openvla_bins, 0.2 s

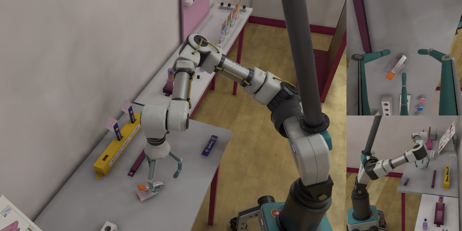R -46 224 1091, 4 74 68, 62 51 -59, 91, tips 0 -52 199, 45 26 199, -45 26 199. Base. Camera 947, -4 -74 -68

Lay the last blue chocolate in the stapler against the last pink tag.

151 109 143 128 113 115 133 128 128 128 128 128 128 128 128 128 128 128 128
